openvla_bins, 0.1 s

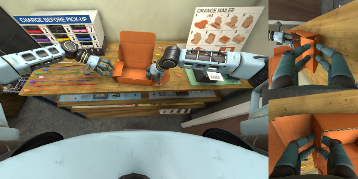R 112 -91 591, -19 20 96, -98 -15 -16, 0, tips 18 -2 129, 19 11 132, -19 11 131, -19 -1 127. L -145 -112 553, 79 37 49, -60 31 73, 13, tips 18 14 131, 19 -15 131, -19 -15 131, -19 14 131. Base. Camera 1351, 0 -48 -88

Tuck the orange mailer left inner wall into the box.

128 128 128 128 128 128 0 128 128 128 128 128 128 128 128 128 128 128 128 130 129 128 128 131 127 28 128 128 128 128 128 128 128 128 128 128 128 128 128 128 128
